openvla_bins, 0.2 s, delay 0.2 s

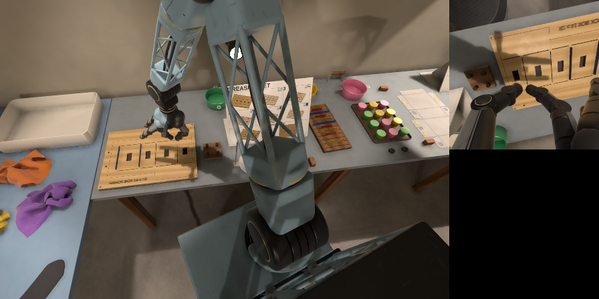R -219 -57 938, -8 52 85, -99 -14 -1, 5, tips 0 -15 176, 30 124 157, 0 13 178, -30 124 157. Base. Head -25 56. Camera 922, 0 -55 -83

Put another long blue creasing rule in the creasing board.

165 122 121 127 135 139 10 128 128 128 128 128 128 128 128 128 128 128 128 128 128 128 128 128
